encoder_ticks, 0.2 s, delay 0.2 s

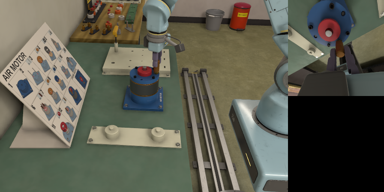R joints 33 27 11 118 -19 41 -4, 454 -182 146, 0 0 -100, -39 -92 0, 19. Torso joints 585. Base. Camera 463 624 574, 3 -81 -58, -100 -5 2
2426,2354,2171,3392,1827,2519,2001,19,585,0,0,2048

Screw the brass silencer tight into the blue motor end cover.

2296,2362,1999,3372,1960,2527,2478,0,585,0,0,2048
